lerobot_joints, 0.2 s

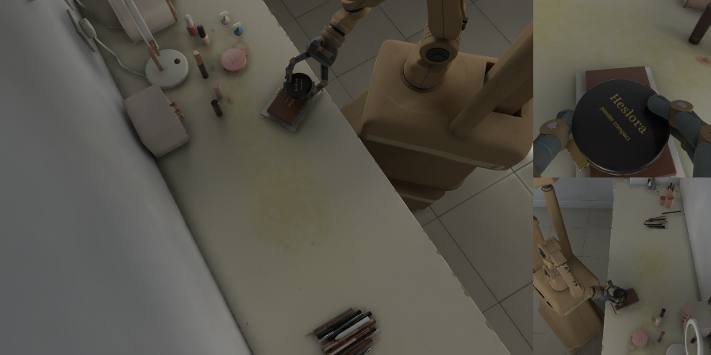R joints 2 10 135 -75 -55 141, 368 160 73, 41 72 -55, 90 -43 10, 59, tips 0 -41 122, 10 26 123, -10 38 123. Torso joints 253. Camera 242 667 982, 15 -26 -95, -96 -27 -8
{"j1.pos": 1.5, "j2.pos": 10.0, "j3.pos": 134.8, "j4.pos": -75.1, "j5.pos": -55.3, "j6.pos": 141.4, "grip.pos": 56, "thumb_x.pos": 0.0, "thumb_y.pos": -41.3, "thumb_z.pos": 122.1, "index_x.pos": 9.7, "index_y.pos": 25.5, "index_z.pos": 122.8, "middle_x.pos": -9.7, "middle_y.pos": 38.5, "middle_z.pos": 123.5, "t1.pos": 253.0}

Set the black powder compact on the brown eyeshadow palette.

{"j1.pos": 1.5, "j2.pos": 10.0, "j3.pos": 134.7, "j4.pos": -75.2, "j5.pos": -55.2, "j6.pos": 141.5, "grip.pos": 42, "thumb_x.pos": 0.0, "thumb_y.pos": -35.3, "thumb_z.pos": 122.1, "index_x.pos": 9.7, "index_y.pos": 27.5, "index_z.pos": 122.4, "middle_x.pos": -9.7, "middle_y.pos": 26.5, "middle_z.pos": 122.5, "t1.pos": 253.0}
